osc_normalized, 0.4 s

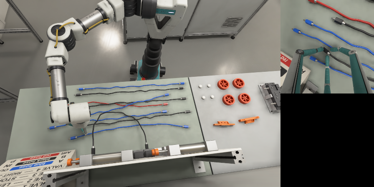R 662 -418 17, 3 -28 -96, -12 95 -28, 27, tips 0 -22 201, 17 10 200, -16 10 199. Base. Camera 797 -125 904, -38 3 -93, -6 100 6

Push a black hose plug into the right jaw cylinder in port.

[0.000, -0.016, -0.007, -0.231, -0.031, -0.003, 0.80, 0.000, 0.023, -0.011, -0.043, -0.026, -0.002, 0.035, -0.019, -0.001, 0.000, 0.000, 0.000]
